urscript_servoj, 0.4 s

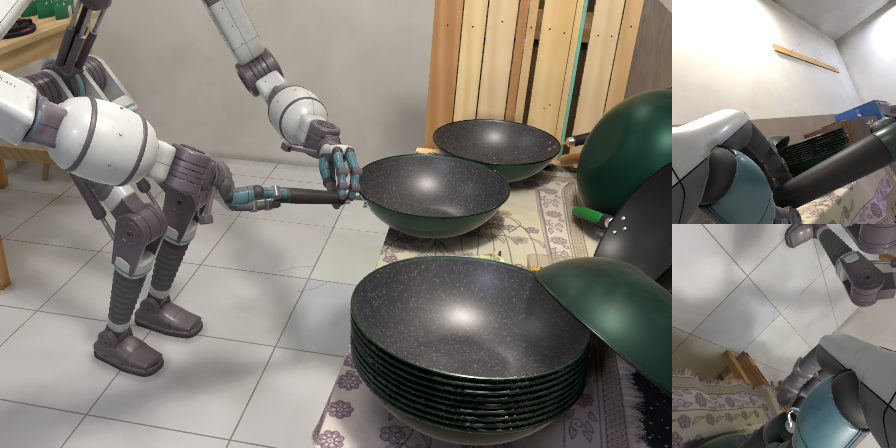R joints 74 70 -87 115 -43 21 -29, 550 -160 671, 70 69 -18, -64 49 -59, 44, tips 21 25 153, 30 90 155, 6 90 154. L joints 40 29 -42 100 -46 6 88, 656 -55 651, 42 -67 -61, -58 32 -75, 23, tips 22 -37 153, 29 -80 155, 6 -81 154. Torso joints 373. Base. Camera 1252 -1411 1347, -36 81 -46, 91 42 2
servoj([1.2972, 1.2166, -1.5231, 2.0077, -0.7586, 0.3644, -0.5029]) # right
rq_move(160) # right
set_thumb([0.021, 0.025, 0.153]) # right
set_index([0.030, 0.090, 0.155]) # right
set_middle([0.006, 0.090, 0.154]) # right
servoj([0.7009, 0.5137, -0.7411, 1.7467, -0.8058, 0.0965, 1.5360]) # left
rq_move(206) # left
set_thumb([0.022, -0.037, 0.153]) # left
set_index([0.029, -0.080, 0.155]) # left
set_middle([0.006, -0.081, 0.154]) # left
set_torso([0.373])
set_base([0.000, 0.000, 0.0000])

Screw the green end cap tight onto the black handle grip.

servoj([1.5691, 1.2148, -1.8329, 2.0786, -1.2864, 0.2046, -0.1410]) # right
set_index([0.030, 0.091, 0.155]) # right
servoj([0.7020, 0.5140, -0.7424, 1.7465, -0.8055, 0.0950, 1.5368]) # left
rq_move(238) # left
set_thumb([0.026, -0.057, 0.147]) # left
set_index([0.029, -0.065, 0.151]) # left
set_middle([0.006, -0.076, 0.153]) # left
set_base([0.000, 0.000, 0.0001])
